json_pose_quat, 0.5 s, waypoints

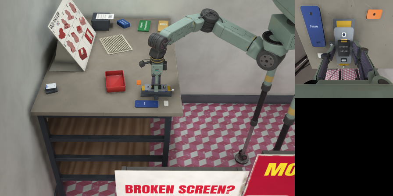R 788 -17 52, 0 0 -100, -14 -99 0, 48. Base. Camera 1027 1230 1034, -12 -76 -64, -99 14 1
{"arm": {"position": [0.788, -0.017, 0.052], "rotation": [0.001, 0.997, -0.072, -0.001], "gripper": 0.048}, "base": [0.000, 0.000, 0.000]}

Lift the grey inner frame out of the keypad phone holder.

{"arm": {"position": [0.787, -0.017, 0.075], "rotation": [0.000, 0.997, -0.071, -0.001], "gripper": 0.040}}
